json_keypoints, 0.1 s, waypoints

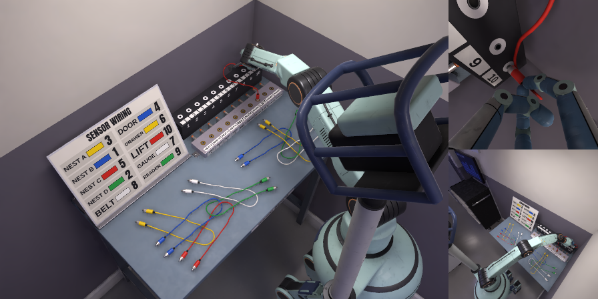R 738 -350 127, 47 -57 -67, 44 -51 74, 14, tips 0 28 102, 7 4 143, -7 4 143. Base. Camera -89 673 1240, 41 -43 -80, -72 -70 0
{"arm": {"points": [681.5, -281.7, 207.5, 730.8, -341.4, 114.3, 745.5, -358.6, 139.1], "thumb": [0.0, 28.2, 102.1], "index": [6.7, 4.5, 142.8], "middle": [-7.3, 3.5, 142.8]}, "base": [0.0, 0.0, 0.000]}

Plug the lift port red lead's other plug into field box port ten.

{"arm": {"points": [681.5, -281.6, 215.5, 730.9, -341.4, 122.4, 745.4, -358.3, 146.9], "thumb": [0.0, 28.3, 102.2], "index": [-8.9, 1.7, 134.2], "middle": [7.7, 0.8, 133.8]}, "base": [-0.4, 0.2, 0.000]}
